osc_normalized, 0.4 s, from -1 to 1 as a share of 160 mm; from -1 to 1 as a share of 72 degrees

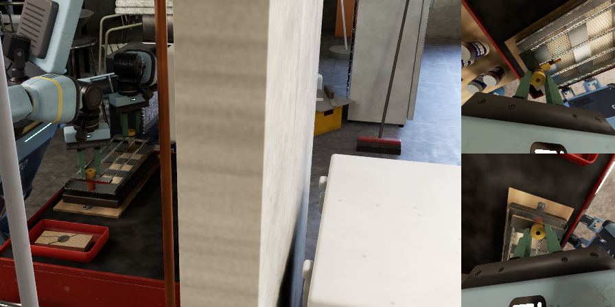R 379 -132 107, 0 0 -100, -86 -51 0, 28. L 377 164 106, 0 0 -100, -64 -77 0, 28. Base. Camera 1052 -1462 798, -20 89 -40, 98 22 1

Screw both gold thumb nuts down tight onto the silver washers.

[-0.002, 0.002, 0.000, 0.001, 0.001, -0.100, 0.23, 0.000, 0.000, 0.000, 0.002, -0.001, -0.099, 0.23, 0.000, 0.000, 0.000]
